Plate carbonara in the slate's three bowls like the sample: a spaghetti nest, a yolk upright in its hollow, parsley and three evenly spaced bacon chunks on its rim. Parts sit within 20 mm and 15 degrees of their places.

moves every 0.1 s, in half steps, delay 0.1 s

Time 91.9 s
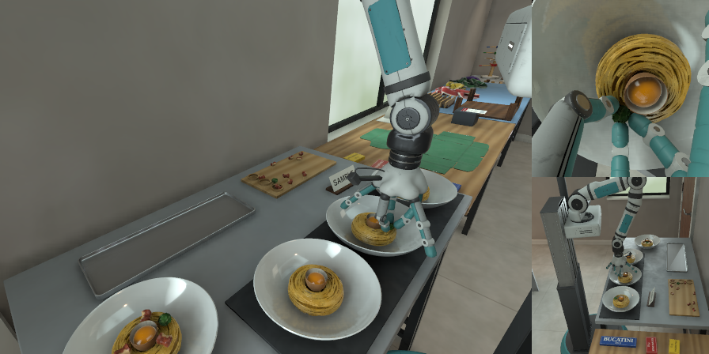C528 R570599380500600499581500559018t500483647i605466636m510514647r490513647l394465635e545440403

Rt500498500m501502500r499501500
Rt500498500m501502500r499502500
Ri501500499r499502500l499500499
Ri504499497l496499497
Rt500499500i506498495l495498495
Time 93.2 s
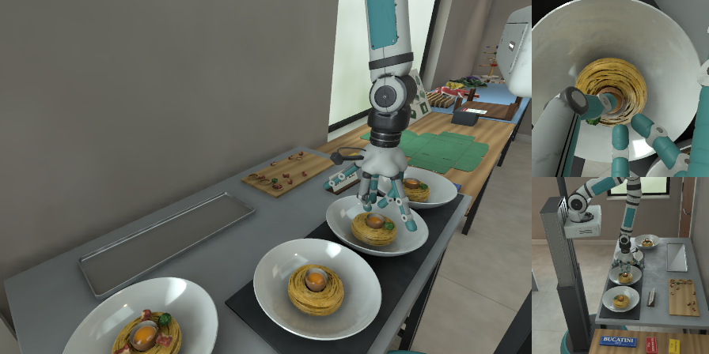C528 R558590394500600499576500565023t500480647i611464631m511516647r489516647l393465634e552426401

R426498588502480501500i502499498
R430500586502480501500
R429500585500480500500
R426498588500480500500i501500499
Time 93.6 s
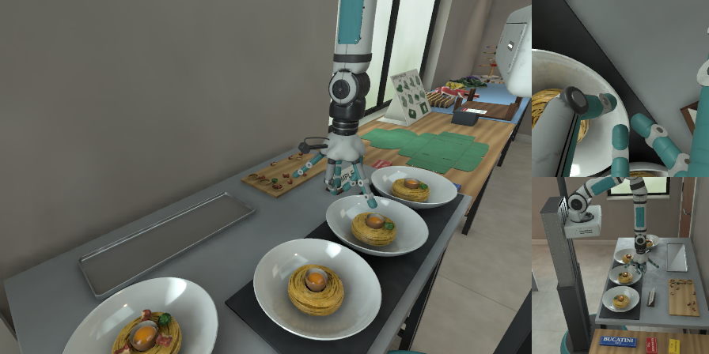C528 R542590413500600500565500576023t500480647i612463630m511516647r489516647l393465634e552427403

R425498589499480502500
R426498588501480503500
R426498588502480501500
R426500588502480501500i502499498
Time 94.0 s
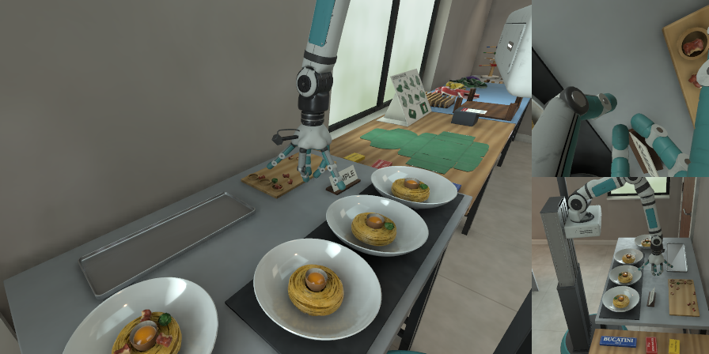C528 R525590432500600499553501585023t500480647i611464631m511516647r489516647l393465634e551434406

R427504586500480500500
R431508581500484500500
R444514566502488501500i501500499
R463520545
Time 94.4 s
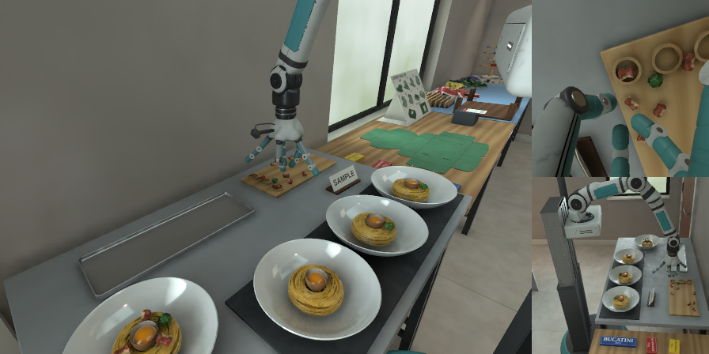C528 R512591448501600499543501590023t500480647i613463629m511516647r489516647l393465634e549443409

R482518524
R494508508
hold
R500498500
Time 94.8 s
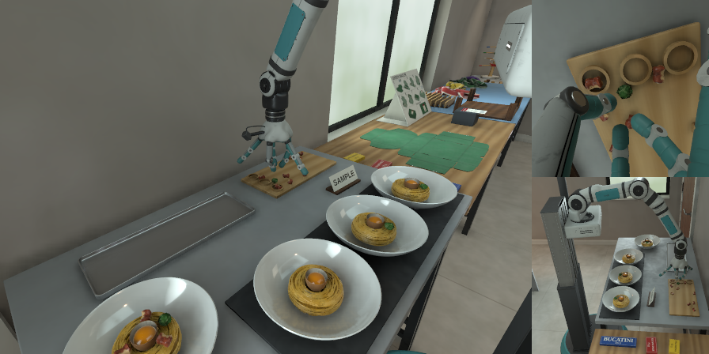C528 R506595454500600499541500591023t500480647i612464630m511516647r489516647l393465634e548451410

hold
hold
R499526502
R497552505
